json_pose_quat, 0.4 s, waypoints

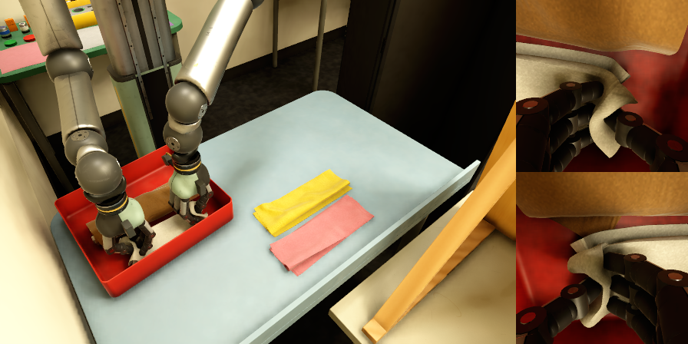R 451 -310 39, -1 -1 -100, -6 100 0, 6, tips 0 -10 143, 23 9 146, 0 14 147, -23 10 146. L 447 -150 39, 1 -6 -100, -7 100 -6, 3, tips 0 10 144, 23 -8 145, 0 -11 147, -23 -8 146. Base. Camera 984 -343 714, -58 41 -70, 60 80 -2
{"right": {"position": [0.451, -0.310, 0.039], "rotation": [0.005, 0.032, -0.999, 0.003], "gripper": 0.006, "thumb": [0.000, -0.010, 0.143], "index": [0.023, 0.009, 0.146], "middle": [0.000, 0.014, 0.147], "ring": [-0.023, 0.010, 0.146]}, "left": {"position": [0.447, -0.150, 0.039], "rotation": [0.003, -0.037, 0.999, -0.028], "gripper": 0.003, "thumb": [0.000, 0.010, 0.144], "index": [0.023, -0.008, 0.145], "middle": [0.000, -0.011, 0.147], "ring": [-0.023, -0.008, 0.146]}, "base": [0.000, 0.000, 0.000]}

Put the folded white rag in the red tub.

{"right": {"gripper": 0.029, "thumb": [0.000, -0.026, 0.146], "index": [0.023, 0.025, 0.147], "middle": [0.000, 0.025, 0.147], "ring": [-0.023, 0.024, 0.147]}, "left": {"gripper": 0.028, "thumb": [0.000, 0.026, 0.145], "index": [0.023, -0.024, 0.147], "middle": [0.000, -0.024, 0.147], "ring": [-0.023, -0.024, 0.147]}}
